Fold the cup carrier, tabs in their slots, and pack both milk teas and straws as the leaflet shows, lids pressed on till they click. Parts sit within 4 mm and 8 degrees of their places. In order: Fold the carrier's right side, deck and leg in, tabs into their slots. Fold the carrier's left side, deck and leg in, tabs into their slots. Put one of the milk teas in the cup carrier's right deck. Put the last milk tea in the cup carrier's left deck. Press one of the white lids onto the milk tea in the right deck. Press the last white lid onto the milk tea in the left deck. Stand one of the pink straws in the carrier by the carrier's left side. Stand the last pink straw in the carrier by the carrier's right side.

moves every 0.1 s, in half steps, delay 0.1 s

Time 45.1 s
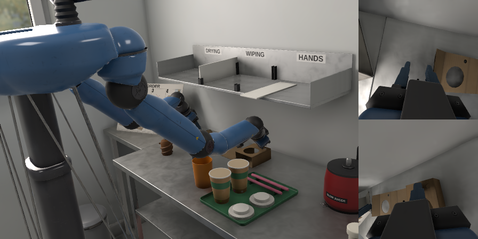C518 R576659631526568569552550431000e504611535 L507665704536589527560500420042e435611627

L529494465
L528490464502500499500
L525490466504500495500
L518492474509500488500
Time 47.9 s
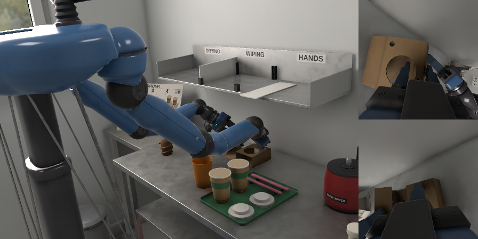C518 R576659631526568569552550431000e504611535 L553650642575563480543430442042e443616609

hold
L503504500
L503504500500500500497
L503502500
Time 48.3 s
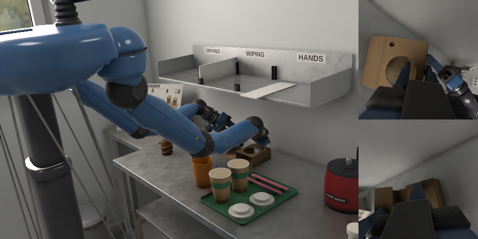C518 R576659631526568569552550431000e504611535 L554651642575563480543430442037e443616609

L503502500501500502497
hold
L503502500500500500497
hold
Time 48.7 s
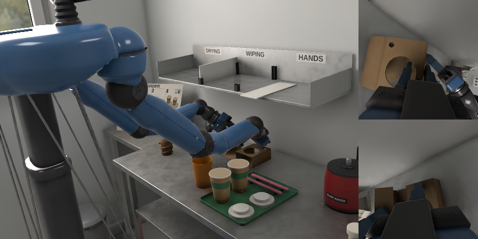C518 R576659631526568569552550431000e504611535 L554651642575563481543431442031e443616609

L500500500500500500497
hold
L500502500500500500497
hold
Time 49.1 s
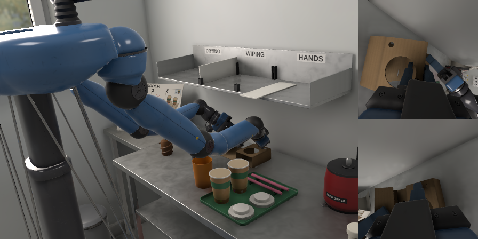C518 R576659631526568569552550431000e504611535 L554651641575563480543431442025e443616609

L501502502500500500497
hold
L500502503500500500497
hold
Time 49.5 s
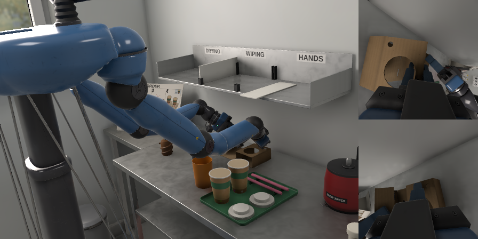C518 R576659631526568569552550431000e504611535 L554651641575563480543431442023e443616609

L501502502498498501497
hold
L501502502500500500500
hold
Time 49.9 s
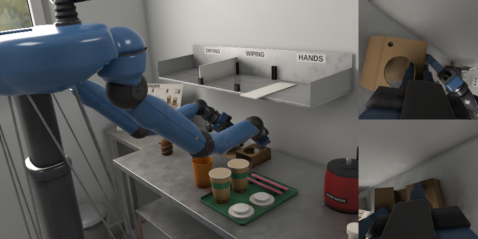C518 R576659631526568569552550431000e504611535 L554651641575563480543430442022e443616609

hold
L502506499505498506500
L504512495510498510500
L504518495518500514500
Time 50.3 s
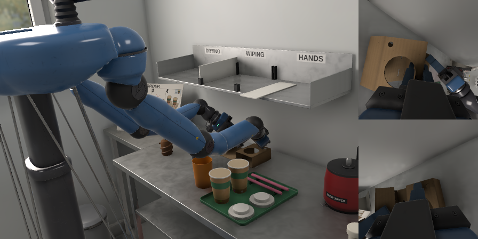C518 R576659631526568569552550431000e504611535 L555652641573566483545434440022e444616608

L502522499524500519500
L498524504526498521500
L495524506527498522500
L495528506527500522500
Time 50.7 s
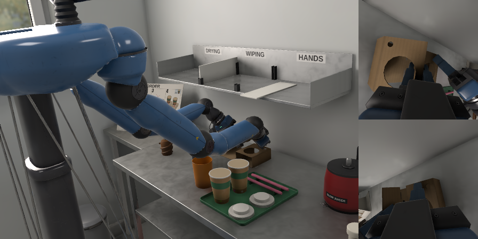C518 R576659631526568569552550431000e504611535 L554656641563578498554455429023e447615605

L495534506527500522500
L496538505527498522500
L500540503528498521500
L500534503527500519500
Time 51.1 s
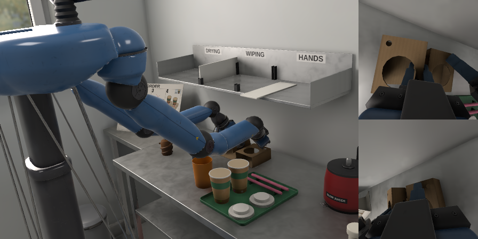C518 R576659631526568569552550431000e504611535 L553664642549586515559480422023e451613602

L500528503522500516500
L500520503516498511500
L498512501509498508500
L500506500
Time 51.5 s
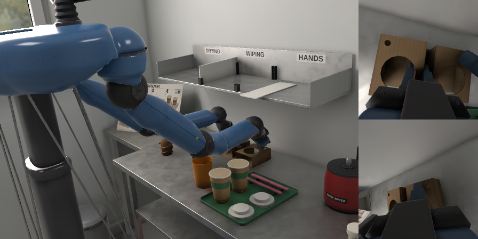C518 R576659631526568569552550431000e504611535 L553669643541588526560496420023e455610599

L500502500501498502500
hold
hold
L503502500
L502504499
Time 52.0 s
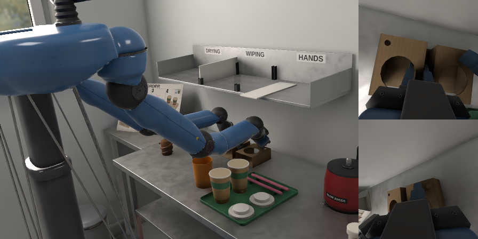C518 R576659631526568569552550431000e504611535 L553669642540588527560497420023e455610599

L503504500503500500500
L501506502504500502500
L501506502
L501506502
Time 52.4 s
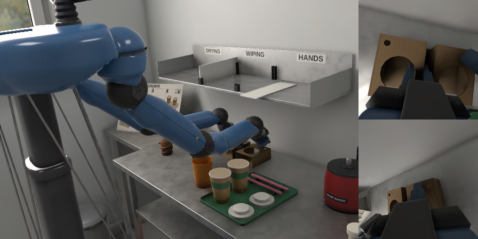C518 R576659631526568569552550431000e504611535 L553670642539588528560499420023e456610599

hold
hold
L500504503500498500508
hold
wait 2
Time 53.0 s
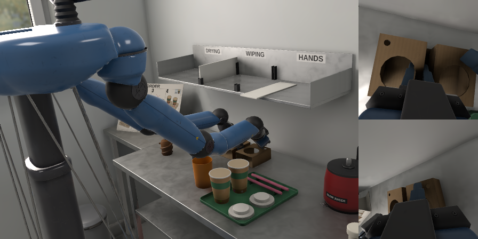C518 R576659631526568569552550431000e504611535 L553670642539588529560499420026e456610599

hold
L502500499
hold
hold
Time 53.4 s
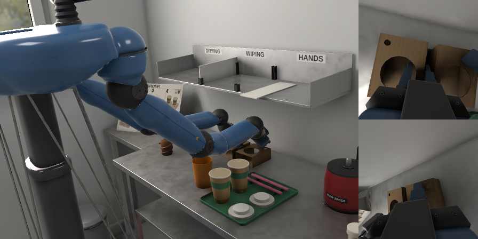C518 R576659631526568569552550431000e504611535 L553671642539588529561499420031e456610599

hold
R494492489497500500500 L492484496
R486476475496502498500 L486468491
R472466453495506494500 L481460484
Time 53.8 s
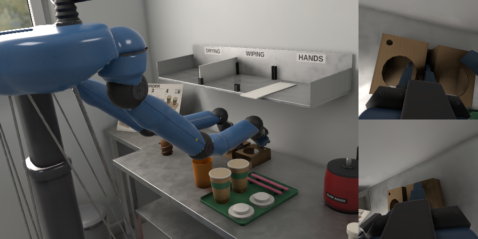C518 R575657629526569568552549430000e502614533 L552667642539588529561499420031e454612598

R454466432492508489540 L480454483
R442466421489510486540 L476452485500500497500
R441464419488514484540 L471450492504502495500
R441464419487516482540 L459446516508506491500
